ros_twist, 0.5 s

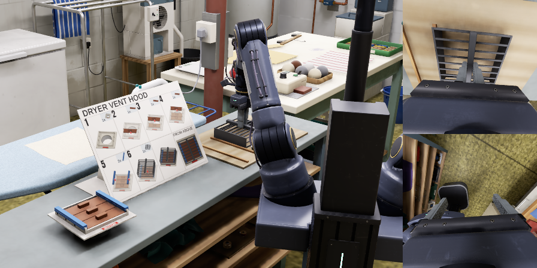R 432 -305 1115, 0 0 -100, 0 -100 0, 110. L 483 332 925, 0 0 -100, 87 -50 0, 13. Base. Camera -1488 173 1690, 91 15 -38, 17 -99 2

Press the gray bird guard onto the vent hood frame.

right_twist: {linear: {x: 0.001, y: 0.000, z: 0.000}, angular: {x: 0.00, y: 0.00, z: 0.00}}
right_gripper: {position: 0.110}
left_twist: {linear: {x: -0.049, y: -0.003, z: 0.127}, angular: {x: 0.00, y: 0.00, z: 0.00}}
left_gripper: {position: 0.000}
cmd_vel: {linear: {x: 0.000, y: 0.000}, angular: {z: 0.000}}
